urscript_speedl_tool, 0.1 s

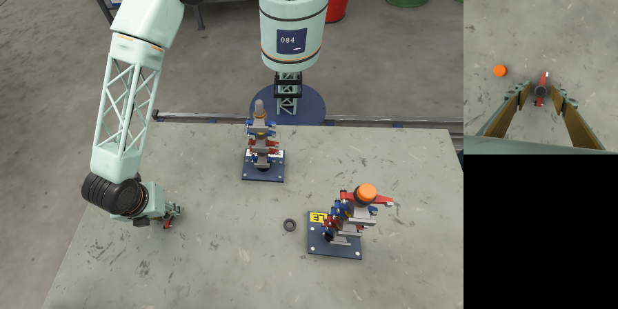R -343 809 288, -2 98 17, 99 0 12, 58. Camera 837, -12 84 53, 99 14 0

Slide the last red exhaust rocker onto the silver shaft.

speedl(in_tool([0.004, -0.001, 0.003, -0.02, 0.02, 0.00]), a=5)
rq_move(229)
